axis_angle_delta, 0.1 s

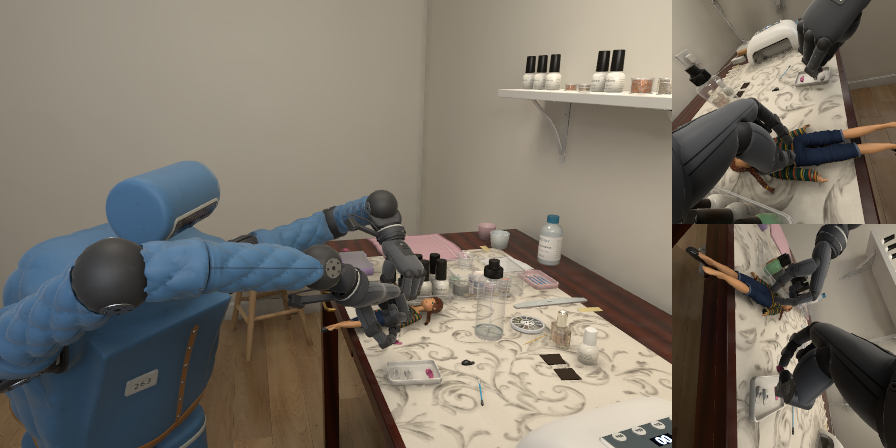R 643 190 51, 46 13 -88, -7 99 11, 0, tips 17 36 107, 25 56 109, 6 45 64, -14 43 56. L 557 346 37, -7 -20 -98, -97 25 2, 1, tips 17 -34 123, 25 -58 124, 6 -44 68, -13 -41 61. Camera 1024 -525 502, -56 78 -28, 82 58 -1

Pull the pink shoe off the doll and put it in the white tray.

right position: 3.0 -0.3 -0.2; rotation: -0.10 -0.07 -0.99 8.8; thumb: 0.2 1.1 -0.7; index: -0.1 -0.9 -0.5; middle: 0.0 0.0 0.0; ring: 0.0 0.0 0.0
left position: 0.0 0.0 -0.3; rotation: 0.43 0.90 -0.01 0.3; gripper: 0.0; thumb: 0.1 -0.5 -0.2; index: 0.0 0.2 -0.1; middle: 0.0 0.0 -0.2; ring: 0.0 0.0 -0.1
